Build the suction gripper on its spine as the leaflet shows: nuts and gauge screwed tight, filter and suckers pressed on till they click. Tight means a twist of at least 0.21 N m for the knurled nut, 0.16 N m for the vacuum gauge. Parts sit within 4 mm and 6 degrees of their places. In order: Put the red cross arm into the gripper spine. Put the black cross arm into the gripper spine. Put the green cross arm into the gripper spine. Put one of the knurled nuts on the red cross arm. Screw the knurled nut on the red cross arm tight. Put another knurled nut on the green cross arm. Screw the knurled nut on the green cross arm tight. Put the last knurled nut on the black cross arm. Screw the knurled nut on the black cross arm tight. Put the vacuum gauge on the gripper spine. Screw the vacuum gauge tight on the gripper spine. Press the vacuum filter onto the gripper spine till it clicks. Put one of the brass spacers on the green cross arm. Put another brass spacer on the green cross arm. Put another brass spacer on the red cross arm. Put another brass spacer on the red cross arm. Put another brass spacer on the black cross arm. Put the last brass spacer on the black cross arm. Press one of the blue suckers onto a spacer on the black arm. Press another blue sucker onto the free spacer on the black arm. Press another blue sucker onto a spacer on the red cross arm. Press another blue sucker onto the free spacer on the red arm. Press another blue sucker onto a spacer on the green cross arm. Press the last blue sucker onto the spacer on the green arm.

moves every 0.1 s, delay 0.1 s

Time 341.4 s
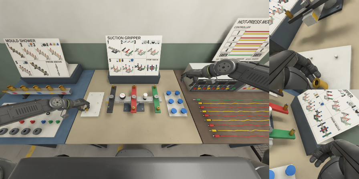C552 R584609348500600500436500577040t513513605i520565605m505566605r492533555l482532550e627549263 L412656326500600500429500430016t513476605i520447605m505447606r492466556l482467550e376563260 E500552

Lt500499500i500501500m500501500
Lt500493498i499503499m500503498r500500499l501500499
Lt501487496i499505498m500505497r500500497l501500498
Lt501484494i499507497m500507496
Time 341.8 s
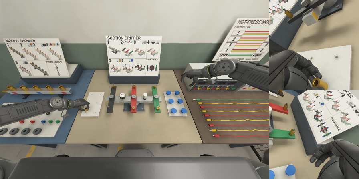C552 R584609348500600500436500577040t513513605i520565605m505566605r492533555l482532550e627549263 L412656327500600500429500430013t513475605i520449606m505449606r492466556l482467550e376563260 E500552

Lt501486495i499507497l501500498
Lt501486495i498508497m500508497r500500498l501500498
L500498499r500500498
L500491499r500500498l500500498
